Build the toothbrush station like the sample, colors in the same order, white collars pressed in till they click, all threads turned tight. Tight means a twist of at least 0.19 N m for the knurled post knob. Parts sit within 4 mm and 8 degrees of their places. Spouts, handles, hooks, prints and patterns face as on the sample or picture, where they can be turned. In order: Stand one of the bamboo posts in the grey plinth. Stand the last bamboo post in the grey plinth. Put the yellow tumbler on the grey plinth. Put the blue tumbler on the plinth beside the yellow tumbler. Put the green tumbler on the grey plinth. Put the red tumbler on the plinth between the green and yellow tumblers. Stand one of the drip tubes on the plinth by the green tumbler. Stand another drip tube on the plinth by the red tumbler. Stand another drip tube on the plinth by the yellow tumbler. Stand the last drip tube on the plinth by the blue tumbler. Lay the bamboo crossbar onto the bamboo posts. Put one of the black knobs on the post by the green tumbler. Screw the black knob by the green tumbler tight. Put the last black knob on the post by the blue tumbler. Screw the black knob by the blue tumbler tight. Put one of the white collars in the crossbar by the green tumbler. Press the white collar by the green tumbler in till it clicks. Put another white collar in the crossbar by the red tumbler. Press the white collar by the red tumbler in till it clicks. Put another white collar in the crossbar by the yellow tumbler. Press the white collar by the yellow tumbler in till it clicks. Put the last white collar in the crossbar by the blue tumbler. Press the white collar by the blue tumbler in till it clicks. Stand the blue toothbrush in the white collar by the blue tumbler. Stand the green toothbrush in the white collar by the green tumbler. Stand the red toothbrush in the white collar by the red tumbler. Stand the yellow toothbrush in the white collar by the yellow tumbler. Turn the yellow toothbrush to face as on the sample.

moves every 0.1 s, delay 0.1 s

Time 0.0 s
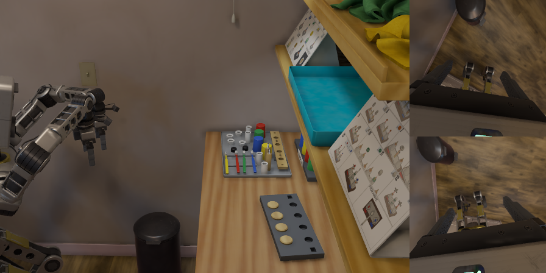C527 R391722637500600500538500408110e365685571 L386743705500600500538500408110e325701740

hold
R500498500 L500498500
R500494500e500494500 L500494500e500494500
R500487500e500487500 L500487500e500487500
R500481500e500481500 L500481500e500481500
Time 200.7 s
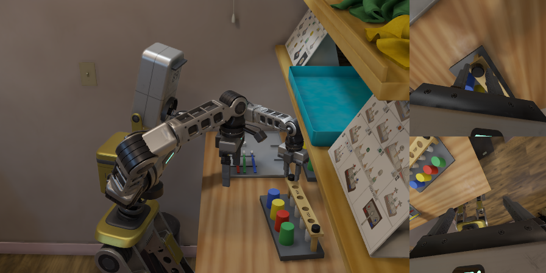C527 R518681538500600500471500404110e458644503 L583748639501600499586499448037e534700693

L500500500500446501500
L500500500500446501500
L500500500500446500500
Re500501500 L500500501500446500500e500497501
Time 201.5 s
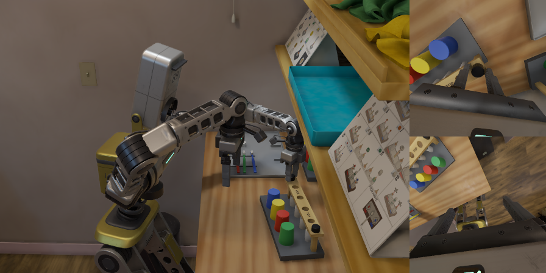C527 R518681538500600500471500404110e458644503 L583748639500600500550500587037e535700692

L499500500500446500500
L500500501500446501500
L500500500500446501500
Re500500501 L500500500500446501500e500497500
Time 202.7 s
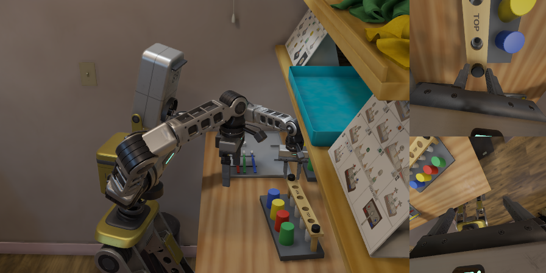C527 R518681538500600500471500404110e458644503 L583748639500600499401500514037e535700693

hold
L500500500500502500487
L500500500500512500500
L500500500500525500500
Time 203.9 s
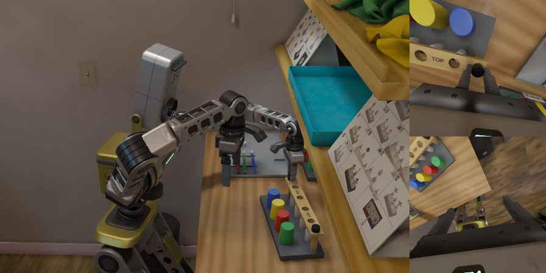C527 R518681538500600500471500404110e458644503 L583748639500600500509500600027e535700692

L500501500500555500500
L500501500499554500500
L500501500499554500500
L500501500500554499500e499497501
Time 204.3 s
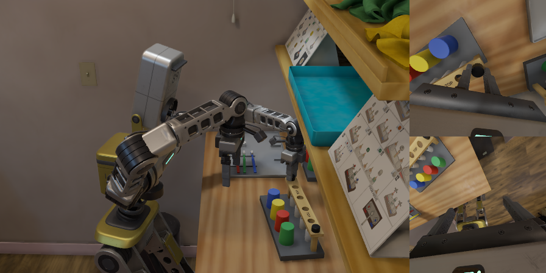C527 R518681538500600500471500404110e458644503 L583748639500600500577500563027e535700692

L500501500500554499500
L500501500500554500500
L500501500500555500500
L500501500500555500500
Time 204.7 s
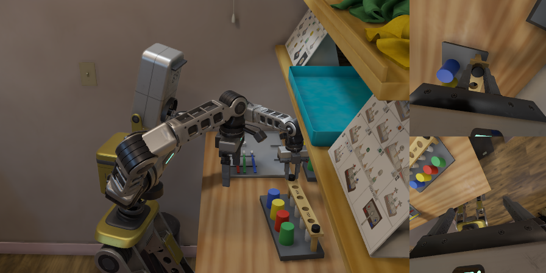C527 R518681538500600500471500404110e458644503 L583748639501600500598499479027e535700693

L500501500500554500500
L500501500500554500500
L500501500500554500500
L500501500500554500500
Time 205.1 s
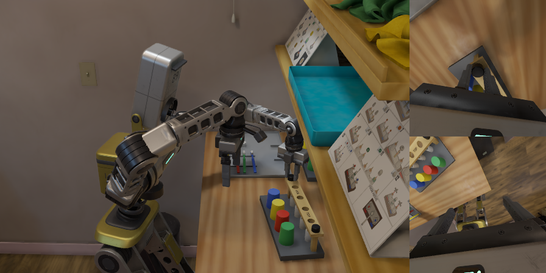C527 R518681538500600500471500404110e458644503 L583748639501600499562499422027e534700693

L500501500500555500500
L500501500500555500500e501498500
L500501500500554500500
L500501500500553500500
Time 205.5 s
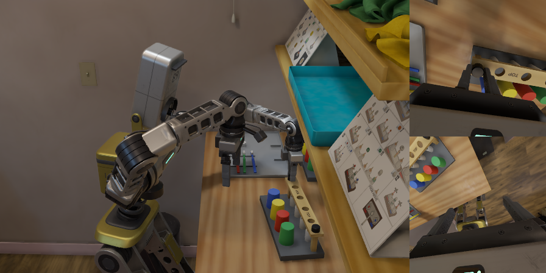C527 R518681538500600500471500404110e458644503 L583748639501600499478499403027e534700693

L500501500500548500500
L500501500500539500500
L499501500500523500500
hold
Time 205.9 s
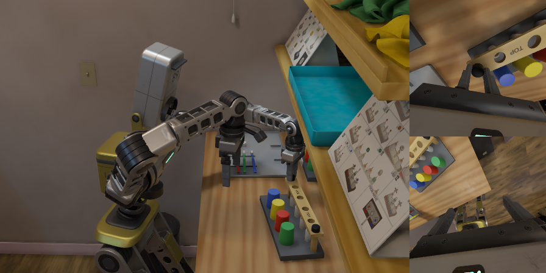C527 R518681538500600500471500404110e458644503 L583748639500600499437499422027e534700693

hold
L500501500
L500501500500498501510
L500501500500488501500
L500501500500475500500
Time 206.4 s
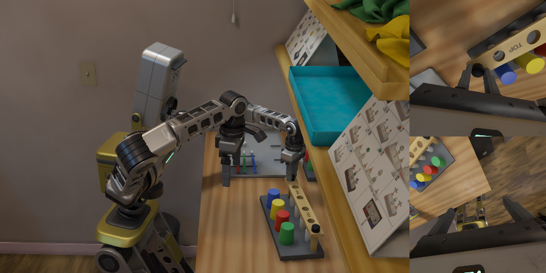C527 R518681538500600500471500404110e458644503 L583749639500600499438499421037e534700693

L500499500500461500500
Re500501500 L500499500500451500500e500497500
L500500500500447501500
L500500500499446500500
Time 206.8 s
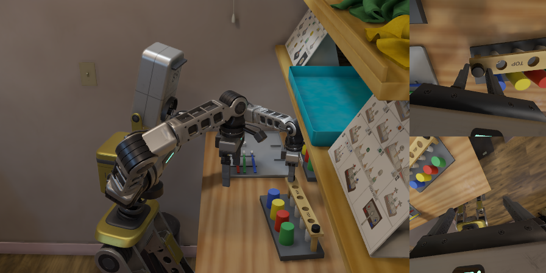C527 R518681538500600500471500404110e458644503 L583749639500600499493499400037e534700693

L500500500499446500500
L500500500500446500500
L500500500500446501500
L500500500500446501500
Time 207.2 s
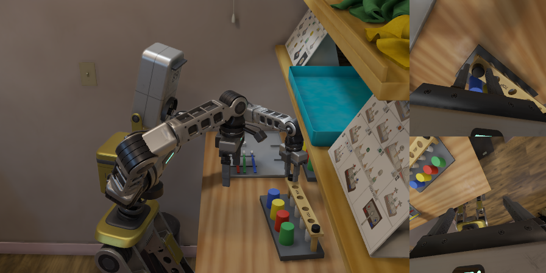C527 R518681538500600500471500404110e458644503 L583749639501600499573499432037e534700693

Re500501500 L500500500500446500500e500497500
L500500500500446500500
L500499500500446500500
L500500500500446501500
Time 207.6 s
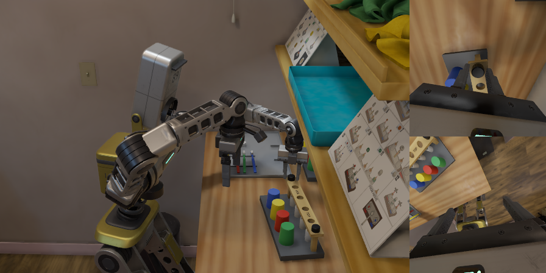C527 R518681538500600500471500404110e458644503 L583749639501600500600499494037e534700693

L500500500500446501500
L500500500500446500500
L500500500500446500500
Re499500500 L500500500500446500500e500497500
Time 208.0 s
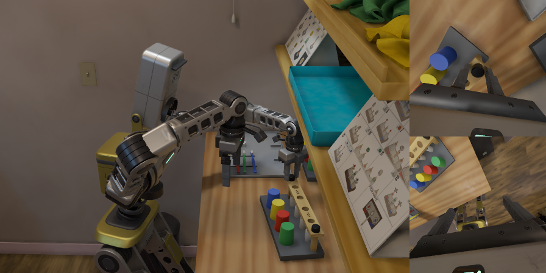C527 R518681538500600500471500404110e458644503 L583749639500600500574500567037e535700693

L500500500500446500500
L500499500500446500500
L500500500500446501500
L500500500500446501500
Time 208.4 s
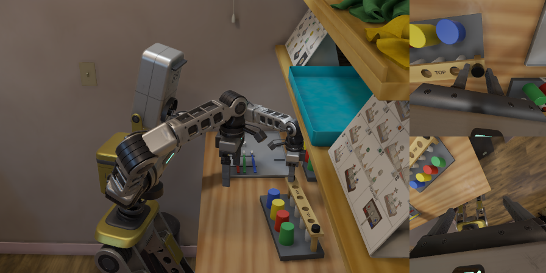C527 R518681538500600500471500404110e458644503 L583748639500600500504500600037e535700692

L500500500500446500500
L500500500500446500500
L500500500500446500500
L500500500500447501500e500498501
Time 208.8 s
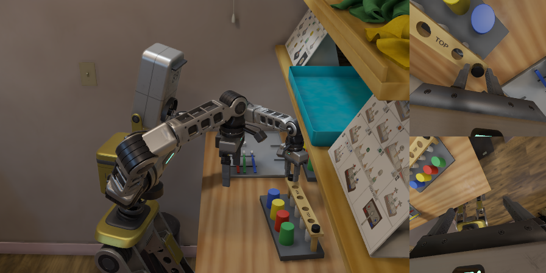C527 R518681538500600500471500404110e458644503 L583749639500600500432500573037e535700692

L500500500500453500500
L500500500500461500500
L500501500500477500500
L500500500
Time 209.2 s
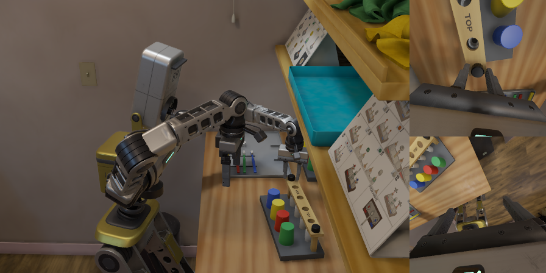C527 R518681538500600500471500404110e458644502 L583749639500600499402500519037e535700693

L500500500500499500500
hold
L500500500500502500487
L500500500500513500500
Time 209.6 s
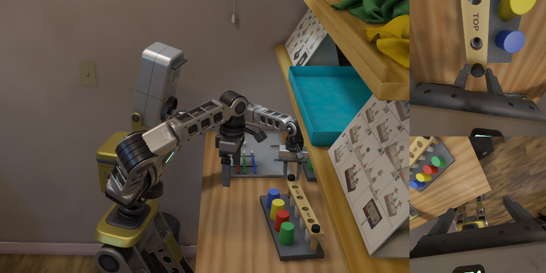C527 R518681538500600500471500404110e458644503 L583749639500600499401500517031e535700693

L500500500500526500500
L500500500500540500500
L500500500500550500500
L500500500500555500497
